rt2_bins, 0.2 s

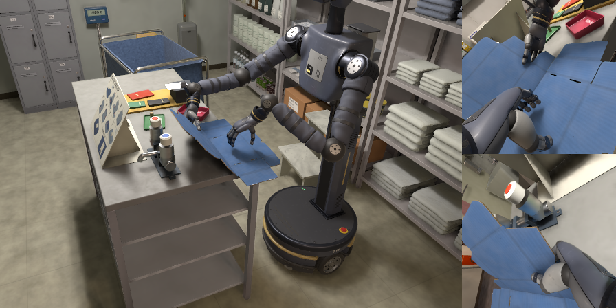R 661 -55 924, -18 95 -26, 81 0 -58, 0, tips 16 38 124, 22 50 126, 5 50 125, -13 48 121, -27 47 108. L 497 56 890, -1 0 -100, -89 45 1, 68, tips 15 -6 124, 21 -89 125, 4 -89 125, -13 -86 122, -27 -86 109. Base. Camera 1154 1306 1748, -36 -75 -55, -91 42 2

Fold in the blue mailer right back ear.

0 128 128 128 128 128 128 255 128 128 128 128 128 128 128 128 128 128 128 128 128 128 128 128 128 128 128 128 128 86 128 128 128 129 129 128 128 128 128 128 128 128 128 128 128 128 128 128
